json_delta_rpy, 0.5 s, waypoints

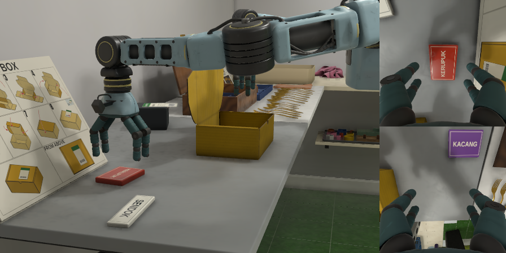R 442 -324 933, 1 -7 -100, 4 -100 7, 98, tips 19 -57 131, 19 57 131, -19 57 131, -19 -57 131. L 601 314 864, -1 0 -100, 99 -13 -1, 87, tips 18 52 131, 19 -52 131, -19 -52 131, -19 51 131. Base. Camera 128 1350 1139, 28 -94 -19, -96 -29 -1

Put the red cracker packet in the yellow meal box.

{"right": {"position": {"x": -0.6, "y": 0.4, "z": 0.2}, "thumb": {"thumb_x": 0.0, "thumb_y": -0.4, "thumb_z": -0.1}, "index": {"index_x": 0.0, "index_y": -0.2, "index_z": 0.2}, "middle": {"middle_x": 0.0, "middle_y": -0.5, "middle_z": 0.3}, "ring": {"ring_x": 0.0, "ring_y": -0.6, "ring_z": 0.2}}, "left": {"position": {"x": -0.2, "y": 0.4, "z": -47.1}, "rotation": {"roll": 0.3, "pitch": -0.5, "yaw": 0.0}, "thumb": {"thumb_x": 0.0, "thumb_y": -0.5, "thumb_z": -0.1}, "index": {"index_x": 0.0, "index_y": 0.2, "index_z": -0.1}, "middle": {"middle_x": 0.0, "middle_y": -0.2, "middle_z": -0.3}, "ring": {"ring_x": 0.0, "ring_y": 0.3, "ring_z": 0.0}}, "base": {"forward": 0.1, "left": -0.1, "turn_left": 0.0}}
